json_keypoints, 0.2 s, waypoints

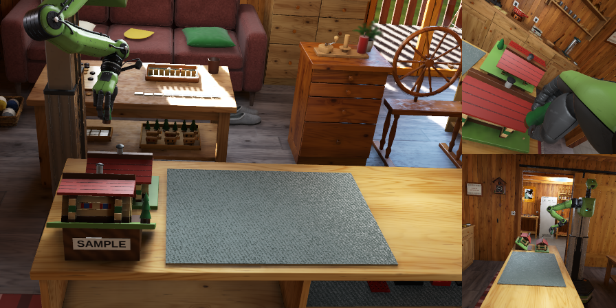R 92 -435 219, -5 -22 -97, -23 -95 22, 23, tips 15 26 124, 24 64 126, 6 64 125, -10 43 56. Base. Camera 287 -2124 1036, 11 87 -49, 99 -8 8
{"arm": {"points": [98.5, -408.6, 335.6, 96.8, -414.4, 213.9, 87.1, -454.8, 223.4], "thumb": [14.5, 26.4, 124.3], "index": [24.1, 64.1, 125.5], "middle": [5.8, 63.8, 124.7], "ring": [-9.9, 43.1, 55.6]}, "base": [0.0, 0.0, 0.000]}

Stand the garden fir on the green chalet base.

{"arm": {"points": [99.9, -409.0, 335.8, 96.3, -421.5, 215.7, 90.0, -447.8, 221.8], "thumb": [17.1, 38.5, 121.2], "index": [22.4, 55.3, 122.7], "middle": [5.5, 60.9, 123.7], "ring": [-9.9, 43.3, 55.3]}, "base": [-89.0, -0.1, 0.002]}
